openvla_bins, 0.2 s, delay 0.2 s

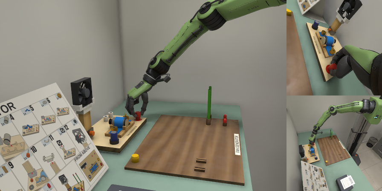R -23 75 1138, 0 94 34, -93 12 -34, 17, tips 14 30 124, 24 62 125, 6 62 125, -10 40 59. Base. Camera 428, -3 -96 -27

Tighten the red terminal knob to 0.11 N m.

128 128 128 120 170 141 7 129 128 128 128 127 128 128 128 128 128 129 127 128 128 128
